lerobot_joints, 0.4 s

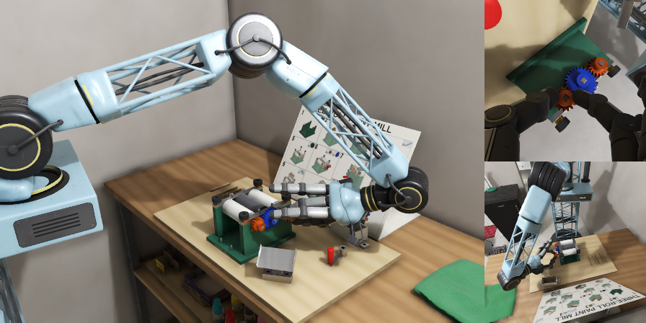R joints 5 73 -28 74 42 110 143, 629 -98 110, -63 67 -39, -66 -20 72, 15, tips 0 -19 175, 30 95 177, 0 19 178, -30 108 170. Torso joints 577. Base. Camera 84 -971 720, 39 83 -41, 89 -45 -6
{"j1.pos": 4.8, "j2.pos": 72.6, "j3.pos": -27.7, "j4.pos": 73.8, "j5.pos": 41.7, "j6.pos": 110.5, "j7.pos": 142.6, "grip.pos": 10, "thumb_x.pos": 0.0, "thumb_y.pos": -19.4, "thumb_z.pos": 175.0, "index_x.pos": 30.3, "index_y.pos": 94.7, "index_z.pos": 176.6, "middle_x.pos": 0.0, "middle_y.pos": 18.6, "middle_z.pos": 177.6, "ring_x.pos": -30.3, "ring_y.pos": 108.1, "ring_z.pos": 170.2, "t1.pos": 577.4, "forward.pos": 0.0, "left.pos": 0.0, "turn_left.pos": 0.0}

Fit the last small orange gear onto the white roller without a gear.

{"j1.pos": 4.6, "j2.pos": 72.5, "j3.pos": -27.6, "j4.pos": 74.1, "j5.pos": 41.9, "j6.pos": 110.3, "j7.pos": 142.7, "grip.pos": 0, "thumb_x.pos": 0.0, "thumb_y.pos": -2.9, "thumb_z.pos": 168.7, "index_x.pos": 30.3, "index_y.pos": 94.7, "index_z.pos": 176.7, "middle_x.pos": 0.0, "middle_y.pos": -14.2, "middle_z.pos": 159.8, "ring_x.pos": -30.3, "ring_y.pos": 108.3, "ring_z.pos": 170.2, "t1.pos": 577.4, "forward.pos": 0.0, "left.pos": 0.0, "turn_left.pos": 0.0}
